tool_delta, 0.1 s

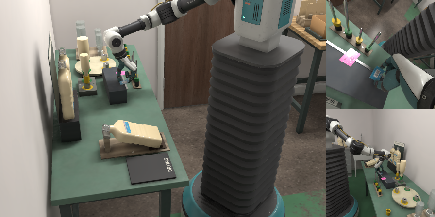R -179 896 1690, -29 96 -8, 92 30 25, 20, tips 15 22 124, 15 70 126, 6 44 74, -10 40 66, -22 39 60. Base. Camera 987, 1 53 85, 100 -1 0

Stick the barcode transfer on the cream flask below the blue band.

R500503500500500500494t500504500i500495500m500500500r500500500l500500500 B500500500
